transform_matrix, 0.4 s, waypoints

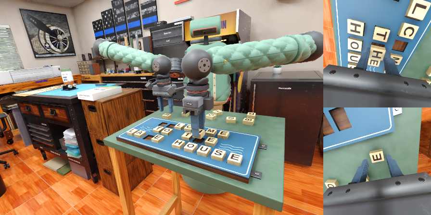R 650 -214 46, 0 1 -100, -42 -91 -1, 46. L 892 -57 54, 0 0 -100, -92 39 0, 35. Base. Camera 1390 -45 297, -92 -24 -30, -22 97 -10
right matrix: 0.908 -0.420 0.004 0.650 -0.420 -0.908 0.007 -0.214 0.001 -0.008 -1.000 0.046; gripper: 0.046
left matrix: -0.388 -0.922 0.002 0.892 -0.922 0.388 -0.005 -0.057 0.004 -0.004 -1.000 0.054; gripper: 0.035
base: 0.000 0.000 0.000

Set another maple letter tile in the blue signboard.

right matrix: 0.904 -0.427 -0.004 0.651 -0.427 -0.904 0.003 -0.214 -0.005 -0.001 -1.000 0.027
left matrix: -0.396 -0.918 0.001 0.893 -0.918 0.396 -0.004 -0.058 0.003 -0.003 -1.000 0.037; gripper: 0.024
